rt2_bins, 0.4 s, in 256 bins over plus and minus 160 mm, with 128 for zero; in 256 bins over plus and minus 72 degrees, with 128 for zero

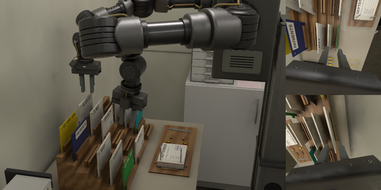R 636 -30 274, 0 0 -100, 100 1 0, 28. L 408 194 259, 14 -8 -99, -98 14 -15, 28. Base. Camera 101 1290 830, 21 -90 -38, -98 -22 0

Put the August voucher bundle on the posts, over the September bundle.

0 127 128 107 128 128 128 191 128 128 128 128 128 128 190 128 128 128
